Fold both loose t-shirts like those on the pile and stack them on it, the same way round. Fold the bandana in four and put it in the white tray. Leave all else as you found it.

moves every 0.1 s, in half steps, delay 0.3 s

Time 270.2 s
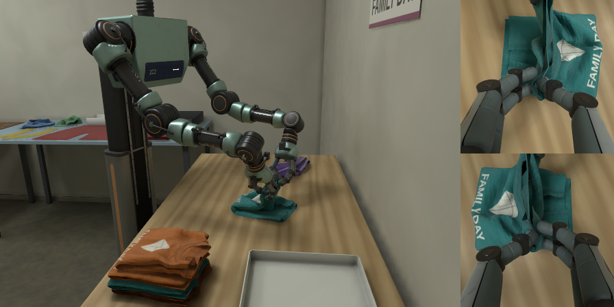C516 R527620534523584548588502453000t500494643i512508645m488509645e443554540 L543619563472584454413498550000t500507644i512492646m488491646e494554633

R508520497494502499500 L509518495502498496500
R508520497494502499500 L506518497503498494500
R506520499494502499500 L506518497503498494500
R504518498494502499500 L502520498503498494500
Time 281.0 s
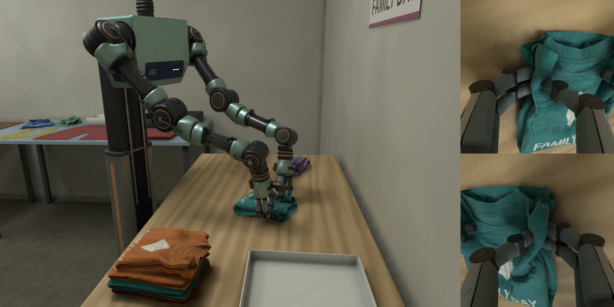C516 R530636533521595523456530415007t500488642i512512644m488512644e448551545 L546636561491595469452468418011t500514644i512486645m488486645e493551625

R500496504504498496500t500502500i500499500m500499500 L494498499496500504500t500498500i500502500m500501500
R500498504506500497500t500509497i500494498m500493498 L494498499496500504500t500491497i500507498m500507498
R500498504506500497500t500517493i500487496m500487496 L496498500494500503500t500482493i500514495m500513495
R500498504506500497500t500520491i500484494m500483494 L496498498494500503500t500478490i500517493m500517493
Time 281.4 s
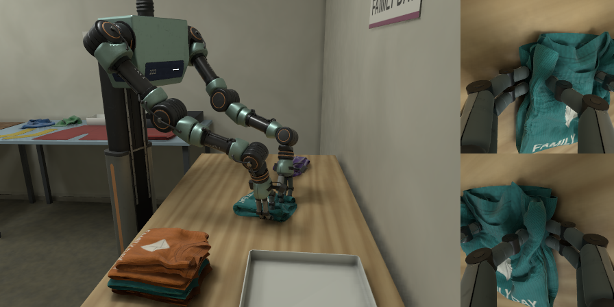C516 R531636533523594526457534416021t500480646i512518646m488518646e448551545 L546636561490593466452465419020t500519645i512482646m488482646e493551626

R498498504506500497500t500518491i500485494m500485494 L496498498494502503500t500482491i500515494m500515494
R498498502507500495500t500514494i500488496m500488496 L498498500494502503500t500486493i500512496m500511496
R498498504509498495500t500515493i500488495m500487495 L498498500494500503500t500485493m500512496
R498498504509498495500 L496498500492500503500i500513495
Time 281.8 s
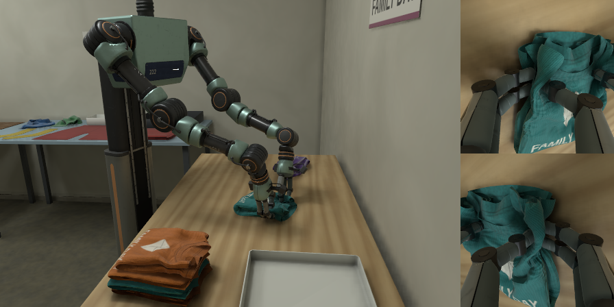C516 R531636534525592531458539418003t500490642i512511644m488511644e448550543 L546636560487592462453461421002t500509642i512490644m488490643e494551627

R500498502506500497500i500488495 L496498500492500503500
Rt500513494i500489496m500488496 Lt500486493i500512495m500511496
Rt500512494i500490496m500489496 Lt500487494i500511496m500510496
Rt500512495i500491497m500490496 Lt500489495i500510497m500509497
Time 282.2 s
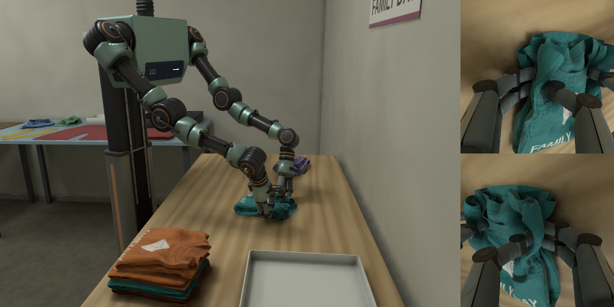C516 R531636534528589536460545420003t500491643i512510644m488511645e448550541 L546636560485589458454455423002t500509643i512490644m488490644e496550627

Rt500517491i500486494m500486493 Lt500483492i500514495m500513495
Rt500519490i500485494m500485493 Lt500482490i500515493m500514494
Rm500484493 Lt500481490i500516493m500515494
Ri500485493
hold
Rt500519490 Lt500480489m500515493
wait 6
L494496501
hold
hold
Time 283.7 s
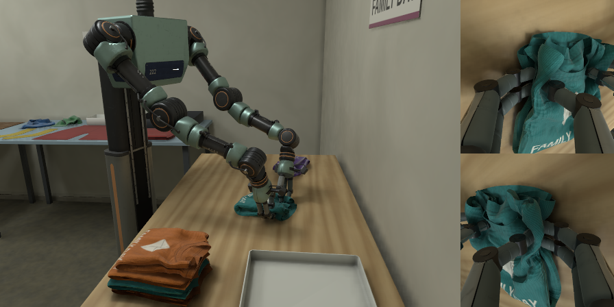C516 R532636534528589536460545420002t500490643i512510645m488510645e449549541 L546636560484589457454454424002t500509643i512490645m488491645e496550628

L498498502
hold
hold
hold
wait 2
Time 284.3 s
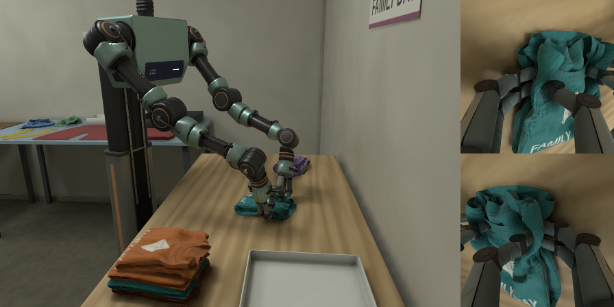C516 R532636534528589536460545420002t500490643i512510645m488510645e449549541 L545636560484589457454454424002t500509643i512490645m488491645e496550628

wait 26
R496496502 L498496502
R494488501504500498500 L498488504500500502500
R492480501506500499500 L495480508498500504500
R490474501506500501500 L495472510495500506500
R490470501506500501500 L493470509495500506500
R488466501506500499500 L493466509497500506500
R488466501506500499500 L493466509497500506500
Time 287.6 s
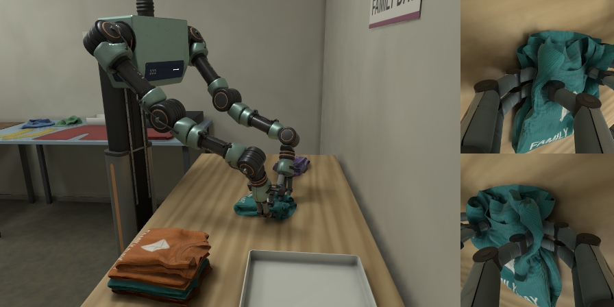C516 R531634534528588539460547421002t500491643i512510645m488510645e447551541 L545635560483588456455453424002t500509643i512490645m488491645e495552629

R488462503506500501500 L493462509
R488460503i500485493 L491460509498502504500
R485458504504498500500 L489458509498502504500
R485454504 L489454511498500504500
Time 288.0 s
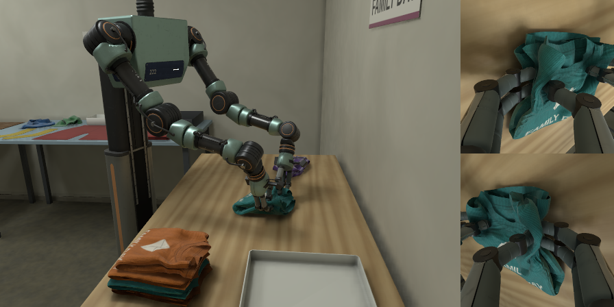C516 R529629535528586542460550423002t500490643i512510645m488510645e443554542 L544629561480587454457450425002t500509643i512490645m488491645e492555631

R485452504504500498500 L487452511498500504500
R483448506506500499500 L487448511498500504500
R483446508 L487446511498500504500
R483444508504500500500 L485444510498500504500
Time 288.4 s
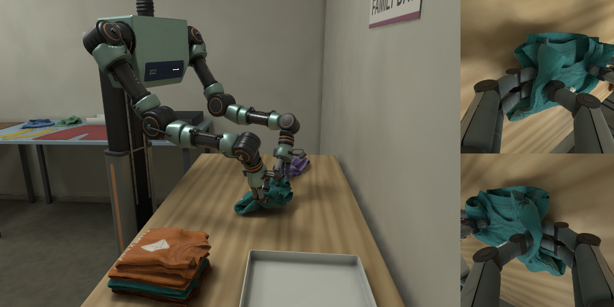C516 R527620535528585544461552424002t500490643i512510645m488510645e440557544 L542620563477585453457448426002t500509643i512490645m488491645e489557634

R483442510504500500500 L483442510498500504500
R481438510504500500500 L481438510498502504500
R481434510504500500500 L481436510498502504500
R479432512506498501500 L479432512498500504500
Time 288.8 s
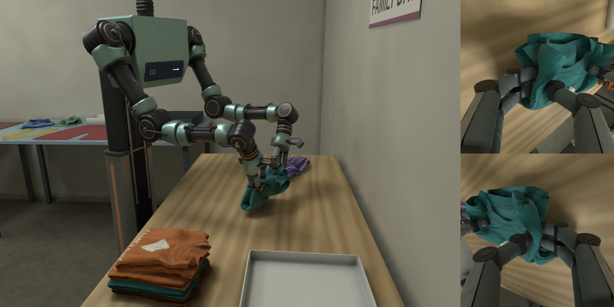C516 R524609536528584547461555426002t500490643i512510645m488510645e436559545 L540609565476584451459446427002t500509643i512490645m488491645e486560636

R479430512 L479430512498500504500
R481434510504500500500m500484493 L479434510498500504500
R487458509 L487456507
R493482505 L494482503
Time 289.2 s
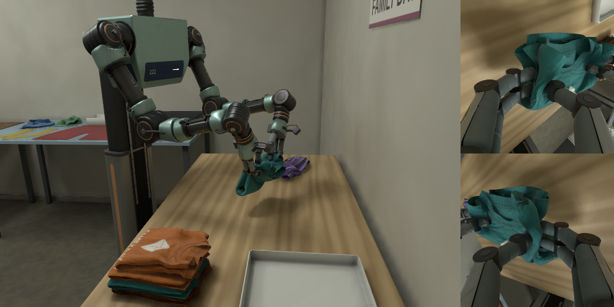C516 R521597538528583549460556427002t500490643i512510645m488510645e434561547 L537598567474583450460444428002t500509643i512491645m488491645e483561637

hold
R500498500
hold
hold
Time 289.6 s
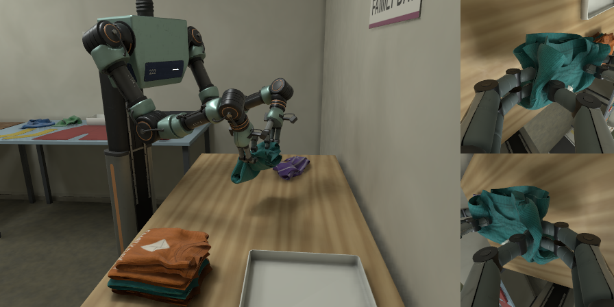C516 R517587540528582550461558428002t500490643i512509645m488510645e434561547 L533587568473582449461442428002t500509643i512491645m488491645e483561636

R498498500
hold
L498498502
hold
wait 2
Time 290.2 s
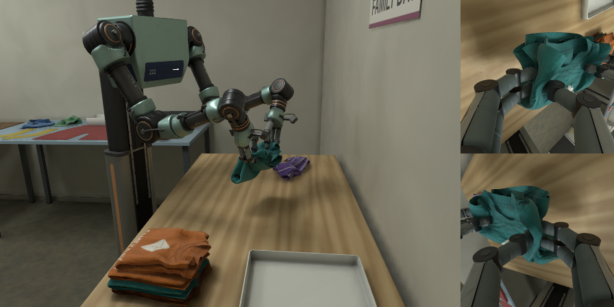C516 R518587540528582551461558429002t500490643i512509645m488510645e434561547 L533587568472582449461442428002t500510643i512491645m488491645e483561636

B500498500
B498493502
B497486503
B495479505
B494472506
B492466508
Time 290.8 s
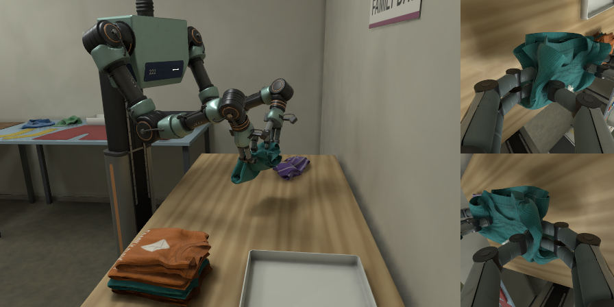C516 R517587539527582551461558428002t500490643i512509645m488510645e433561546 L533587568472581449461442428002t500509643i512491645m488491645e482561636

B491460509
B490455511
R498498500 B489449512
B488445513
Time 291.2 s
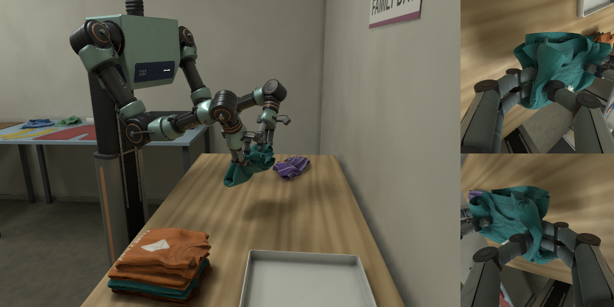C516 R511587533527582551462558428002t500490643i512509645m488510645e427561538 L526587562473581449462442428001t500509643i512491645m488491645e474561629

B487439514
B487436515
B486432515
B485430516
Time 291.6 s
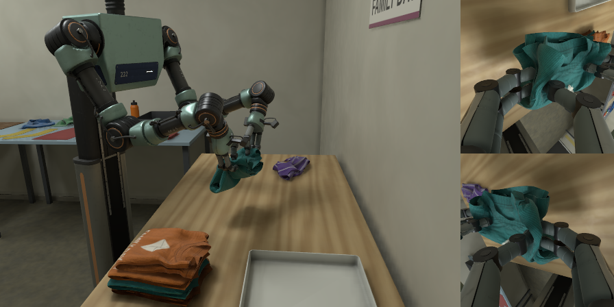C516 R500587521525582552464558426002t500490643i512509645m488510645e416561523 L514587550475581448465442427001t500509643i512491645m488491645e460561615

B484428516
B484427517
B484425517
B485425518
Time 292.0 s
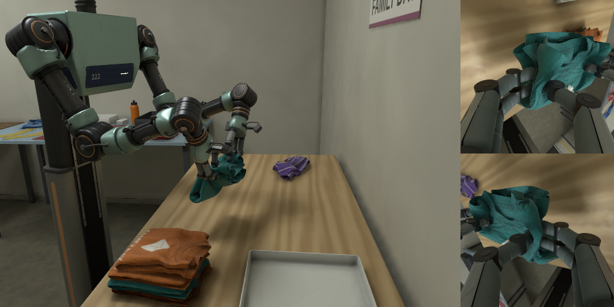C516 R484587501522582553468558425002t500490643i512509645m488510645e402561502 L497587531478581447469442425001t500509643i512491645m488491645e442561596

B485425517
B485428517
B484429516
B485432516
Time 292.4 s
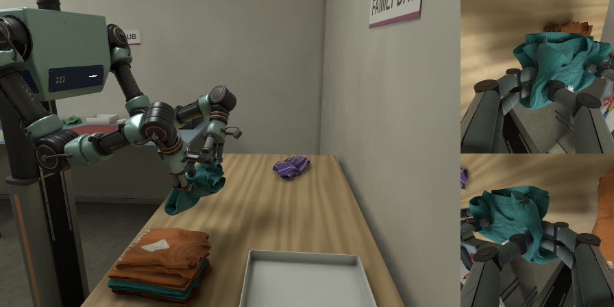C516 R469587480520582554472558423002t500490643i512509645m488510645e387561478 L480587511480581445472442423001t500509643i512491645m488491645e422561573

B486433516
B487438515
B487442513
B488445512
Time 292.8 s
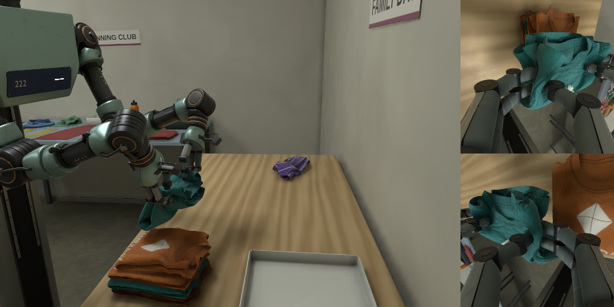C516 R456587460517582555476558422002t500490643i512509645m488510645e374561453 L465587492483582445476442422001t500509643i512491645m488491645e405561551

B490451511
B491456510
B491461509
B492467508
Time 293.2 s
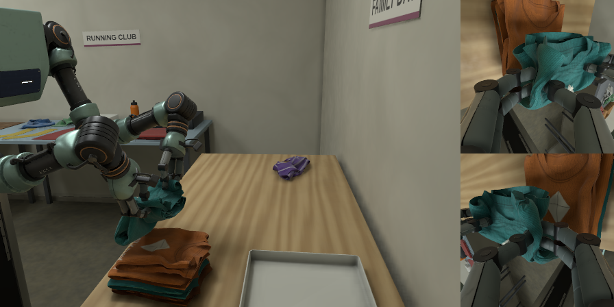C516 R446587443515581556479558421002t500490643i512509645m488510645e364561433 L454587475485582444479442421001t500509643i512491645m488491645e391561532

B494474506
B496482504
B497488503
hold
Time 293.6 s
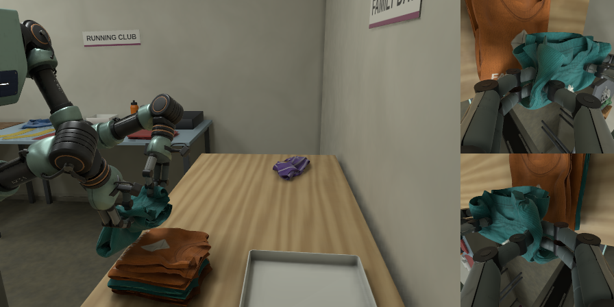C516 R440587432514581556481558421002t500490643i512509645m488510645e358561419 L447587464487582444481442421001t500509643i512491645m488491645e382561518

hold
hold
hold
hold
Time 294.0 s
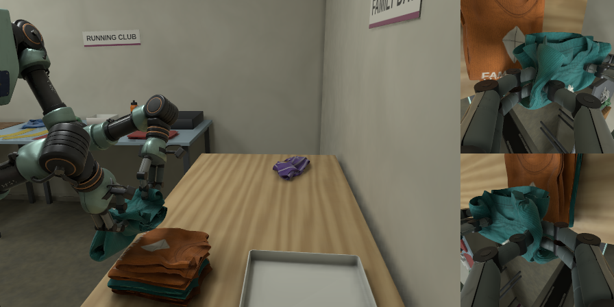C516 R438587430513581556481558421002t500490643i512509645m488510645e356561414 L446587461487582444481442421001t500509643i512491645m488491645e379561514

hold
hold
hold
hold
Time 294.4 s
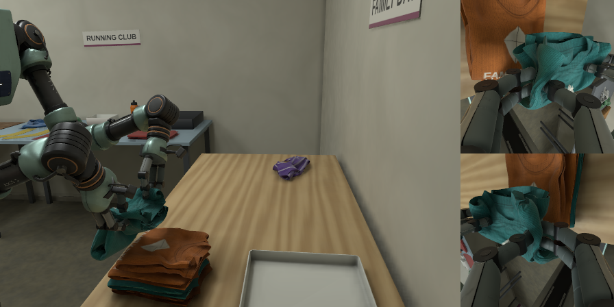C516 R439587430513582556481558421002t500490643i512509645m488510645e356561415 L446587462487581444481442421001t500509643i512491645m488491645e379561514

hold
hold
hold
R501498510502500500500 L503498510
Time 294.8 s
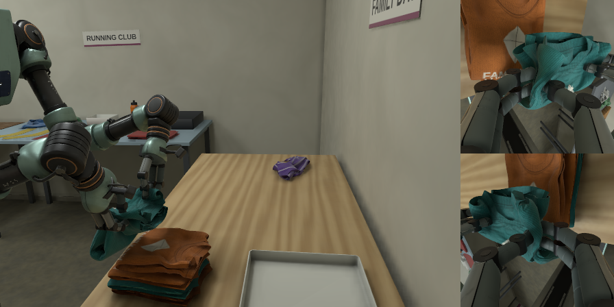C516 R439587430513582556481558421002t500490643i512509645m488510645e356561415 L446587462487581444481442421001t500509643i512491645m488491645e379561514

R506498521504500498500 L506498521
R509498525504500498500 L509498525
R512500523504500498500 L509498525
R512500519504498498500 L510500521502498500500
R510500517504498498500 L510500517
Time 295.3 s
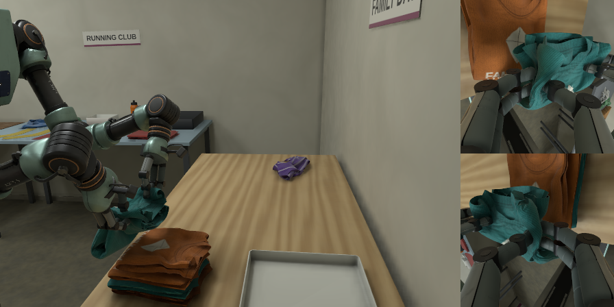C516 R439587432513581557481559421002t500490643i512509645m488510645e356561416 L447587464487582444481442421001t500509643i512491645m488491645e380561516

R509502513504500498500 L511500513
R509502509504500498500 L511500511500500498500
R509502507504500498500 L509502507502500498500
R510502505504500498500 L510502505
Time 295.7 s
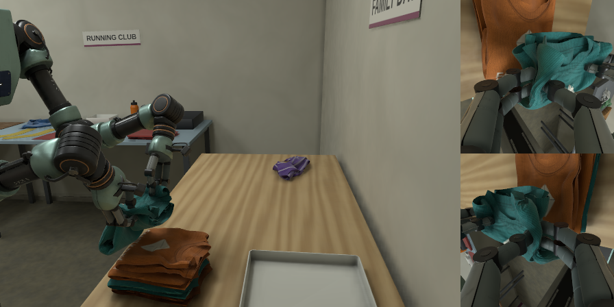C516 R442587436513579560482561423002t500490643i512509645m488510645e358559418 L449588468487582444482443420001t500509643i512491645m488491645e382561519

R510506501 L510506501
R508512497 L510512499
R508518497 L508518497
R510524497498500500500 L508522497
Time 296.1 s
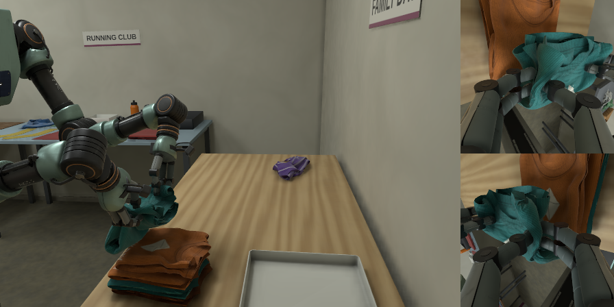C516 R444588438514577562483563425002t500490643i512509645m488510645e359559418 L451588470488583445482443420001t500509643i512491645m488491645e384560521

R512526497 L510526497
R513526495498500500500 L512526497
R515522496496500502500 L517524496
R517520496 L519522496502500498500
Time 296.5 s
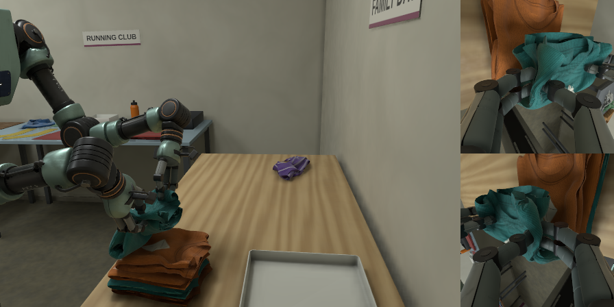C516 R447592438514577562483564425002t500490643i512509645m488510645e361558417 L454592469488583445482444419001t500509643i512491645m488491645e385559520

R521520496496500500500 L521520494
R523522494496500500500 L521520494502500498500
R525520495496500500500 L523520492504498498500
R523520496496500502500 L523522494
